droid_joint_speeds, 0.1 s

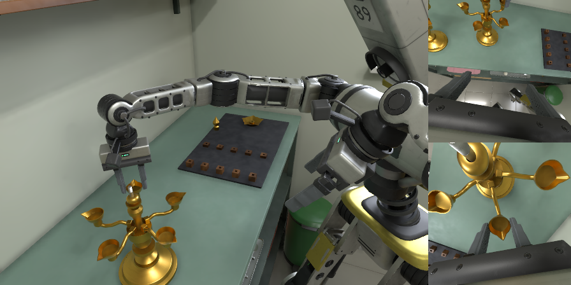R joints 97 23 -93 43 -84 95 -66, 604 -236 197, -1 2 -100, 100 -7 -2, 41. L joints 115 46 -76 137 -80 74 -132, 313 47 326, 37 -44 -82, -76 -65 0, 110. Torso joints 415. Base. Camera 593 381 665, -27 -81 -52, -94 34 -3

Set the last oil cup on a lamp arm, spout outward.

[-0.01, 0.02, 0.00, 0.02, 0.00, -0.01, 0.00, 0.72, 0.00, 0.00, 0.00, 0.00, 0.00, 0.00, 0.00, 0.00, 0.000, 0.000, 0.000, 0.00]
